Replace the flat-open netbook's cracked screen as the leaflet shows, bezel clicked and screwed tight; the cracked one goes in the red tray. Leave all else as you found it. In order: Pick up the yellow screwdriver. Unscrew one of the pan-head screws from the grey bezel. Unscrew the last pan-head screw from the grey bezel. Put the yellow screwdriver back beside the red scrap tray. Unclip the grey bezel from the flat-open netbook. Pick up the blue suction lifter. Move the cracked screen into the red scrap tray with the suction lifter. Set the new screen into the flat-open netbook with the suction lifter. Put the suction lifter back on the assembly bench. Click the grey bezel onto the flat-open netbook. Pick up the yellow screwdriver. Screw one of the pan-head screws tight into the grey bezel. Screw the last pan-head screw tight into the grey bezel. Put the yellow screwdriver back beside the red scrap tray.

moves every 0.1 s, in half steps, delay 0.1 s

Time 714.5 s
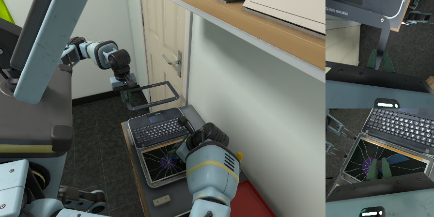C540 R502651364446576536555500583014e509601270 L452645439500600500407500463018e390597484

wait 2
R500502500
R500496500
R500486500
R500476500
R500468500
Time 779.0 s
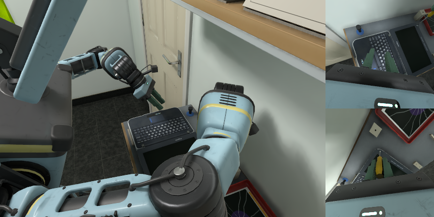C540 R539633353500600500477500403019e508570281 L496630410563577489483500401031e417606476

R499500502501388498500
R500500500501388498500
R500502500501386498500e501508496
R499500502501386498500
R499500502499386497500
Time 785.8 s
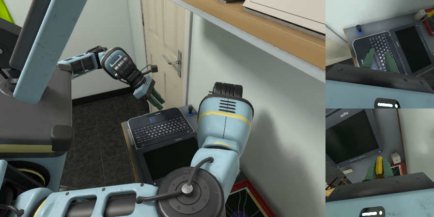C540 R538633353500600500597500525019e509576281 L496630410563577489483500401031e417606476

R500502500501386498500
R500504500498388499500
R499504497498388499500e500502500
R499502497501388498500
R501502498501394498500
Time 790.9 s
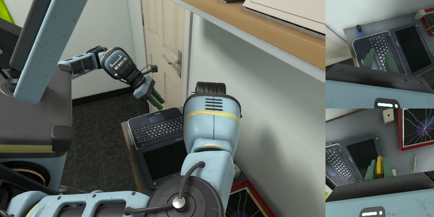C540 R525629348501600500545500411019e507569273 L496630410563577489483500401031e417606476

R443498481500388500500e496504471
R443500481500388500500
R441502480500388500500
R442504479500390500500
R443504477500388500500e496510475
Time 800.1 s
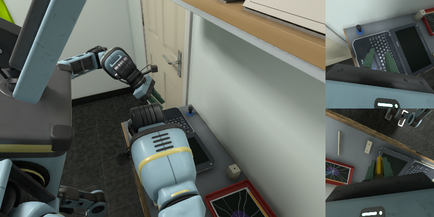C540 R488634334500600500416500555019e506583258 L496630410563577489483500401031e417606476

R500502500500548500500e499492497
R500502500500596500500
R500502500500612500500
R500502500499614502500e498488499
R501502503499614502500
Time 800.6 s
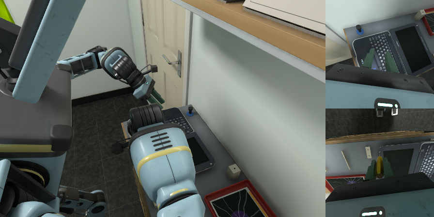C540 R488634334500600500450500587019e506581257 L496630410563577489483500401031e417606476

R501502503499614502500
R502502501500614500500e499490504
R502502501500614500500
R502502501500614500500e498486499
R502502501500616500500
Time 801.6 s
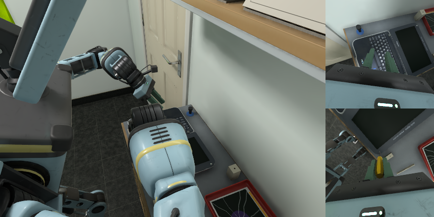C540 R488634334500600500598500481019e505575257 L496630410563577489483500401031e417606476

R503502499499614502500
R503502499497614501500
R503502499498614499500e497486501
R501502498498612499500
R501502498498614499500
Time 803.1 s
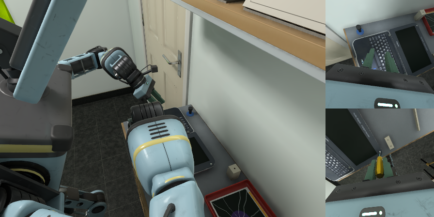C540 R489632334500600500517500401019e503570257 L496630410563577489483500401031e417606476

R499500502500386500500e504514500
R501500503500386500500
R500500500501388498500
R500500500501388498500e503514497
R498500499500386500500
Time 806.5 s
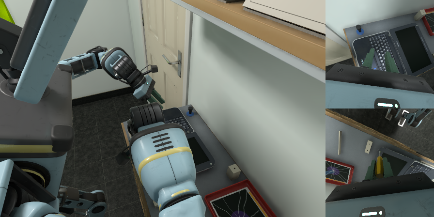C540 R488634334500600500416500555019e506583258 L496630410563577489483500401031e417606476

hold
R500500500
R500504500
R500508500
hold
hold
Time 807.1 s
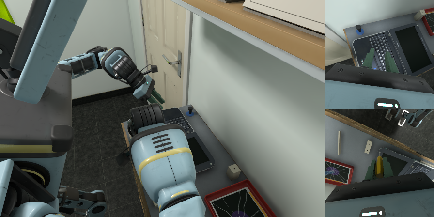C540 R488634334500600500416500555019e506584258 L496630410563577489483500401031e417606476

hold
hold
R500502500500548500500e499490497
R500502500500596500500
R499502502499614502500
R501502503499614502500
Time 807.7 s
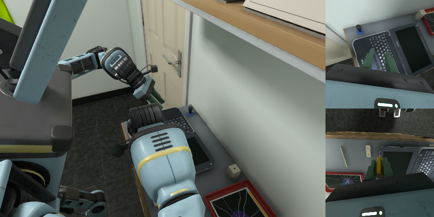C540 R488634334500600500450500587019e506582258 L496630410563577489483500401031e417606476

R501502503500614500500e499486497
R502502501502616501500
R502502501502614501500
R501502503500614500500e500492500
R501502503500612500500
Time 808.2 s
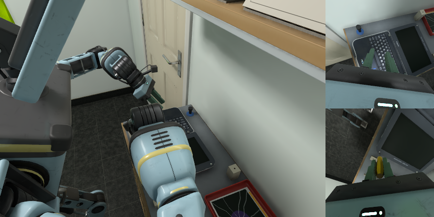C540 R488634334500600500554500584019e506580258 L496630410563577489483500401031e417606476

R504502501500612500500e498486495
R504502501502616501500
R502502501500616500500
R502502501500614500500e498490499
R502502501500612500500
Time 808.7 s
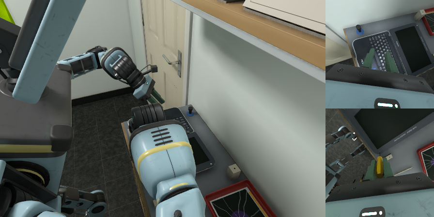C540 R488634334499600499600501491019e505577258 L496630410563577489483500401031e417606476

R503502499500616500500e496488500
R503502499500614500500
R503502499500614500500e496488500
R500502500498614499500
R500502500498614499500
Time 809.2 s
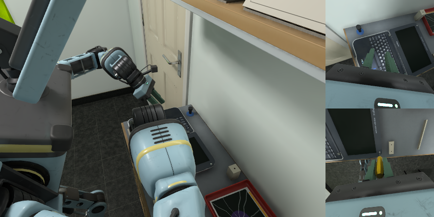C540 R489634334499600500538500408019e504574257 L496630410563577489483500401031e417606476

R500502500500614500500e495482502
R501502498500614500500
R500500500500606500500
R500494500500562500500
R500486500500506500500
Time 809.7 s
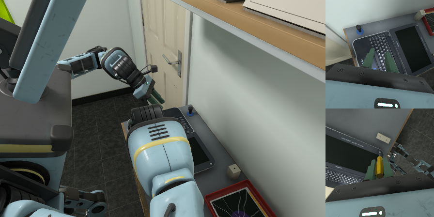C540 R488634334500600500442500418019e504570257 L496630410563577489483500401031e417606476

R500488500500450500500
R500496500501406498500e501506503
R502500501501390498500
R502500501501388498500
R502500501501388498500e503514503
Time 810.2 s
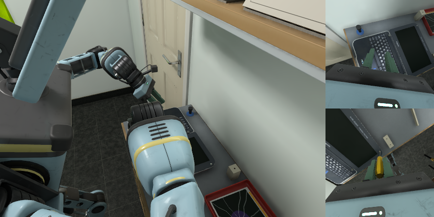C540 R489632334500600500506500400019e504571257 L496630410563577489483500401031e417606476

R500500500501386498500
R499500502501386498500e503512503
R499500502501386498500
R499500502501386498500e503512503
R500500500500388500500
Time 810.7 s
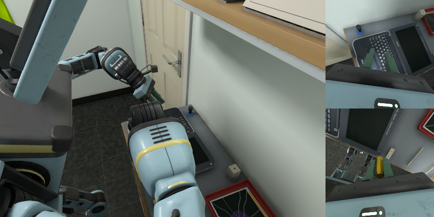C540 R489632334500600500586500449019e505575257 L496630410563577489483500401031e417606476

R500500500500386500500e503510503
R500500500501386498500
R497500501501388498500
R497500501501388498500e502510505
R498500499501386498500
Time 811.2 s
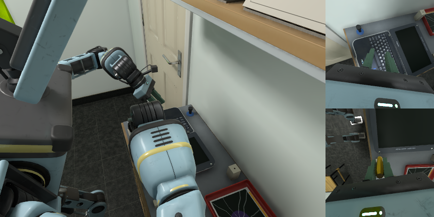C540 R488632334500600500580500560019e506579258 L496630410563577489483500401031e417606476

R499500497500388500500e501508498
R501502498500386500500
R500502500501386498500
R498504499499386497500e503512503
R499502497499386497500
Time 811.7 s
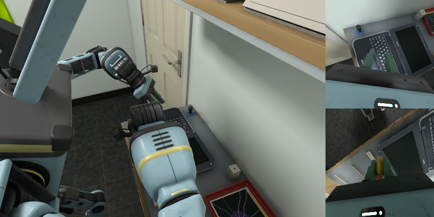C540 R488633334500600500484500599019e506582258 L496630410563577489483500401031e417606476

R501504498500386500500e500506500
R501502498500396500500
R500500500500434500500
hold
hold
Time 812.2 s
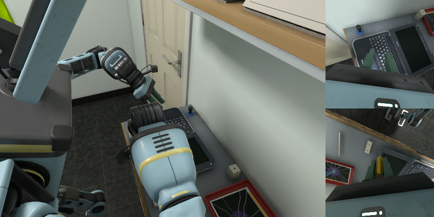C540 R488633334500600500416500555019e506584258 L496630410563577489483500401031e417606476

hold
R500506500
R500508500
R500506500
R500502500500498500500
hold
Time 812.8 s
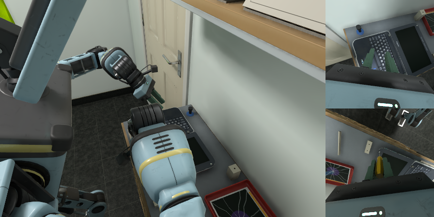C540 R488634334500600500416500555019e507585258 L496630410563577489483500401031e417606476

hold
R500502500500550500500
R500502500500598500500
R499502502500614500500e499488502
R501502503500614500500
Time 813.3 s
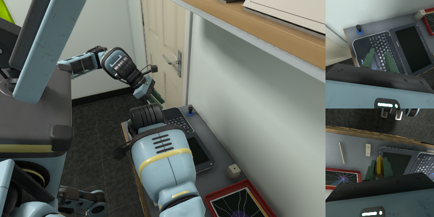C540 R488634334500600500441500581019e507585258 L496630410563577489483500401031e417606476

R501502503499616502500
R502502501502616501500e497490497
R502502501502614501500
R502502501500614500500
R502502501500614500500e497486501
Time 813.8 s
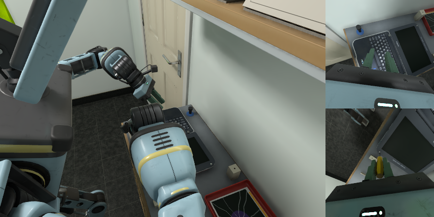C540 R488634334500600500544500590019e506582258 L496630410563577489483500401031e417606476

R504502501500616500500
R504502501500616500500
R502502501500614500500e497488501
R502502501501614498500
R502502501501614498500
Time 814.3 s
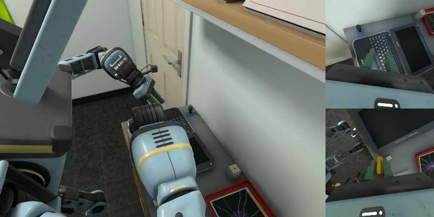C540 R488634334499600499600501503019e506579258 L496630410563577489483500401031e417606476

R503502499500614500500e499490497
R503502499500614500500
R503502499500616500500e496488499
R503502499500614500500
R502502501498614499500e498484499
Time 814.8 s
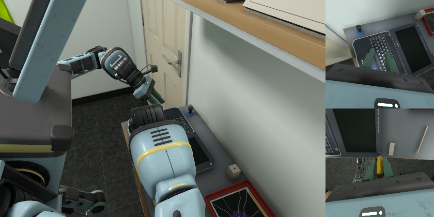C540 R488634334499600500548500412019e505576257 L496630410563577489483500401031e417606476

R500502500498614499500
R500502500500614500500
R500500500500606500500e496484499
R500494500500562500500
R500486500500506500500
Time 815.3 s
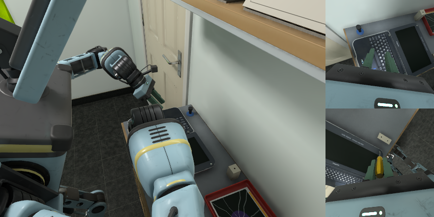C540 R488634334500600500446500416019e504572257 L496630410563577489483500401031e417606476

R502488501500448500500
R502496501500406500500
R502500501501390498500
R502500501501388498500e502508501
R500500500501388498500
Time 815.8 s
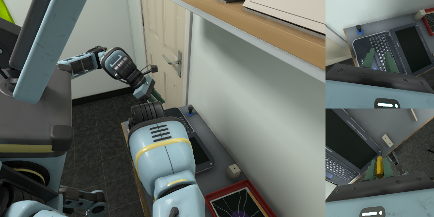C540 R489633334500600500485500401019e504574257 L496630410563577489483500401031e417606476

R499500502501388498500
R499500502501386498500e504512501
R499500502500386500500
R500500500501386498500
R500502500501386498500e502510501
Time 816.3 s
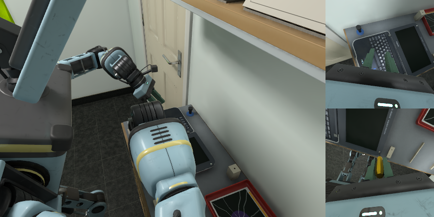C540 R489632334500600500586500449019e505577258 L496630410563577489483500401031e417606476

R500500500501386498500
R497498501500388500500
R497500501500386500500e502510505
R498500499501386498500
R498500499501388498500
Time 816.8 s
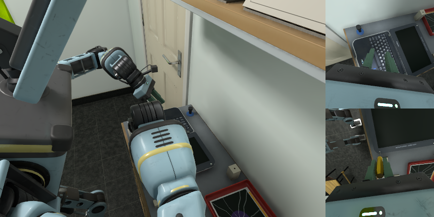C540 R488632334500600500591500542019e506580258 L496630410563577489483500401031e417606476

R500500500500388500500e502510501
R500502500498386499500
R499502497501388498500
R499504497501386498500e501512498
R501502498501386498500
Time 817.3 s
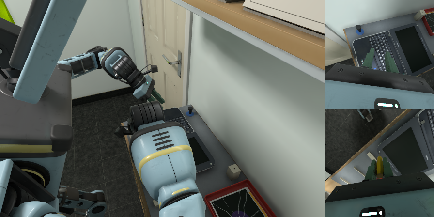C540 R488633334500600500495500600019e506584258 L496630410563577489483500401031e417606476

R500502500498386499500e502508505
R501502498498394499500
R500502500500434500500
R500502500500478500500
hold
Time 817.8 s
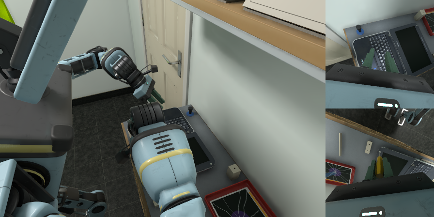C540 R488633334500600500419500558019e507586258 L496630410563577489483500401031e417606476

R500500500500500500500
hold
hold
R500504500
R500508500
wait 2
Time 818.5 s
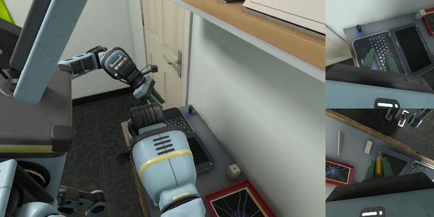C540 R488634334500600500416500555019e507587259 L496630410563577489483500401031e417606476

R500502500500548500500e499492497
R500502500500596500500
R499502502500614500500
R501502503500614500500e500490500
R501502503500614500500
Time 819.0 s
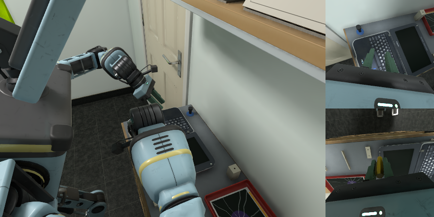C540 R488634334500600500460500592019e507585258 L496630410563577489483500401031e417606476

R502502501502614501500
R502502501502612501500e497488497
R502502501500614500500
R501502503500616500500
R504502501500614500500e498490499
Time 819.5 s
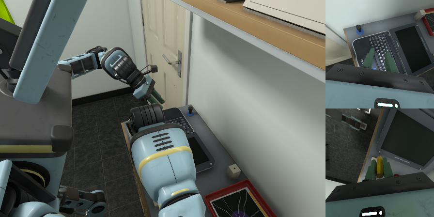C540 R488634334500600500563500578019e506582258 L496630410563577489483500401031e417606476

R504502501500614500500
R502502501500614500500
R502502501500614500500e498486495
R503502499500614500500
R503502499500614500500
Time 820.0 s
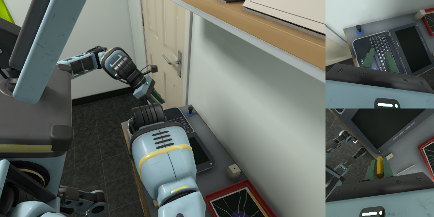C540 R488634334499600500598501481019e506580258 L496630410563577489483500401031e417606476

R503502499499616497500
R502502501498614499500e499484502
R503502499500612500500
R501502498500616500500
R500502500498614499500
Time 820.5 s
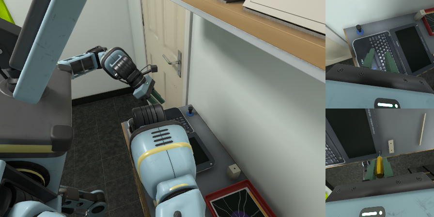C540 R489634334499600500528500404019e505577257 L496630410563577489483500401031e417606476

R500502500498614499500e497482501
R500500500500606500500
R500494500500562500500
R500486500500506500500
R500488500500448500500
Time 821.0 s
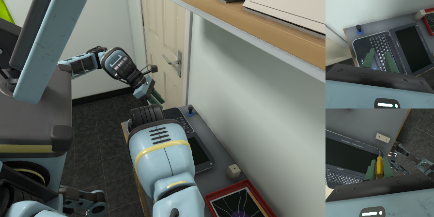C540 R488634334500600500441500419019e504574257 L496630410563577489483500401031e417606476

R502496501500406500500
R502500501501392498500e502508501
R502500501501390498500
R499500502501386498500
R499500502501388498500e503512503
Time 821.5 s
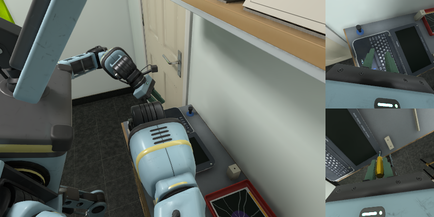C540 R489633334500600500517500401019e505576257 L496630410563577489483500401031e417606476

R500500500501386498500
R500500500501388498500
R499500502501388498500e502506501
R499500502500388500500
R500500500500386500500
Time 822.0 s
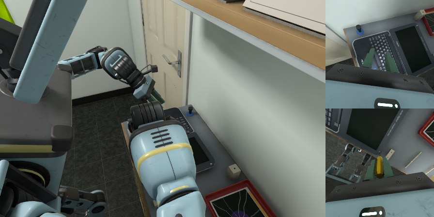C540 R489633334500600500595500468019e506579258 L496630410563577489483500401031e417606476

R498500499501386498500
R498500499501386498500e501508503
R500500500501386498500
R500500500500388500500
R498502499498386499500e502508505
